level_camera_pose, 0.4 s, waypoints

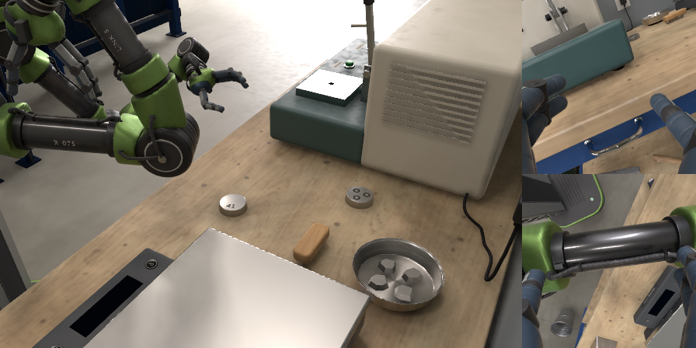R -371 360 773, -2 100 1, 100 3 -9, 126, tips 0 -75 146, 12 74 147, -12 74 147. L -92 586 1207, 74 6 -67, -61 46 -64, 83, tips 0 51 146, 12 -50 147, -12 -50 147. Camera 1541, -1 58 82, 100 2 0
R407590443498600501600503491126t500500500i500500500m500500500 L477647552574506433439546436083t500500500i500500500m500500500

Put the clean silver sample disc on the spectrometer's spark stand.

R407590440497600500599503483126 L476636520560506420428546449084
